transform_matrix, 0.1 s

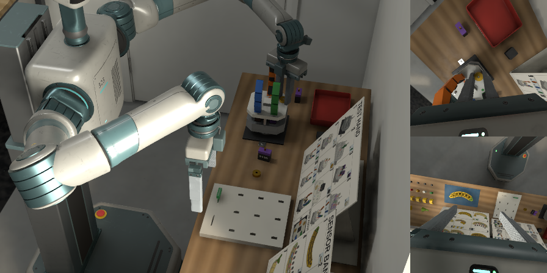R 483 -360 414, 0 0 -100, 0 100 0, 128. L 595 328 124, 0 0 -100, 87 -50 0, 24. Base. Camera 702 -1270 1435, -17 71 -68, 98 22 -1
right matrix: -1.000 -0.001 -0.002 0.483 -0.001 1.000 0.000 -0.360 0.002 0.000 -1.000 0.414; gripper: 0.128
left matrix: 0.497 0.868 0.004 0.595 0.868 -0.497 0.002 0.328 0.004 0.003 -1.000 0.124; gripper: 0.024
base: 0.000 0.000 0.000

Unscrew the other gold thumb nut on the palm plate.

right matrix: -1.000 -0.001 0.000 0.483 -0.001 1.000 0.001 -0.360 0.000 0.001 -1.000 0.415
left matrix: -0.099 0.995 0.001 0.595 0.995 0.099 0.004 0.327 0.004 0.002 -1.000 0.124; gripper: 0.000
